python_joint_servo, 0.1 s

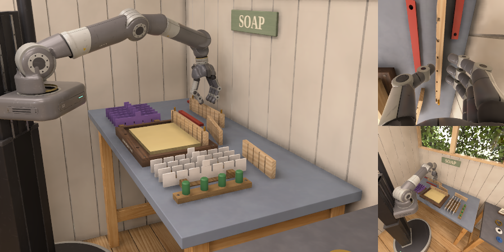R joints -43 69 26 44 -50 77 4, 545 612 97, 9 6 -99, 79 60 11, 27, tips 0 -26 176, 30 24 178, 0 24 178, -30 24 178. Torso joints 799. Base. Camera 886 -1234 575, -21 93 -31, 98 22 -2
arm.servo_j([-0.747, 1.207, 0.446, 0.769, -0.870, 1.343, 0.064])
arm.gripper.move(0.027)
arm.move_thumb(0.000, -0.026, 0.176)
arm.move_index(0.030, 0.024, 0.178)
arm.move_middle(0.000, 0.024, 0.178)
arm.move_ring(-0.030, 0.024, 0.178)
torso.move(0.799)
base.move(0.000, 0.000, 0.000)

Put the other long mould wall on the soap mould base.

arm.servo_j([-0.745, 1.212, 0.446, 0.778, -0.867, 1.325, 0.074])
arm.move_thumb(0.000, -0.027, 0.176)
